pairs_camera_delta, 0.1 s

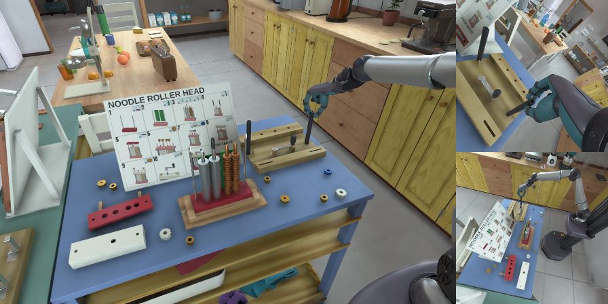R 309 -143 981, -4 74 67, -70 -50 51, 13, tips 15 33 124, 24 61 125, 6 61 125, -10 40 66, -22 39 59. Base. Camera 645, -3 -79 -61

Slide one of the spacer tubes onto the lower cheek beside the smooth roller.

position x=+0 y=+0 z=+0 grip=-7 thumb thumb_x=+0 thumb_y=+4 thumb_z=+0 index index_x=+0 index_y=-4 index_z=+0 middle middle_x=+0 middle_y=-4 middle_z=+0 ring ring_x=+0 ring_y=+0 ring_z=+0 little little_x=+0 little_y=+0 little_z=+0
